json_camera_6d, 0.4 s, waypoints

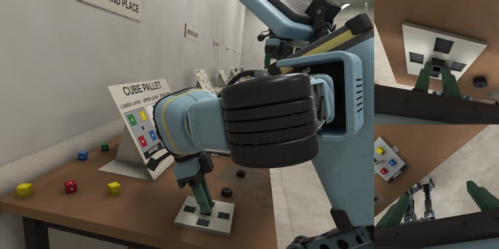R 377 -248 1166, -6 97 24, 65 -15 75, 110. L 45 185 610, 35 93 12, 25 -22 94, 22. Base. Camera 352, 5 -97 -24
{"right": {"position": [0.377, -0.248, 1.166], "rotation": [-0.760, -0.195, 0.620, 0.647, -0.147, 0.748], "gripper": 0.110}, "left": {"position": [0.045, 0.185, 0.610], "rotation": [-0.903, 0.297, 0.310, 0.252, -0.216, 0.943], "gripper": 0.022}, "base": [0.000, 0.000, 0.000]}

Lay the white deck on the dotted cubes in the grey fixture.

{"right": {"position": [0.376, -0.247, 1.167], "rotation": [-0.761, -0.195, 0.619, 0.647, -0.150, 0.747], "gripper": 0.110}, "left": {"position": [0.046, 0.159, 0.609], "rotation": [-0.903, 0.296, 0.313, 0.253, -0.222, 0.942], "gripper": 0.000}, "base": [-0.001, 0.000, 0.000]}
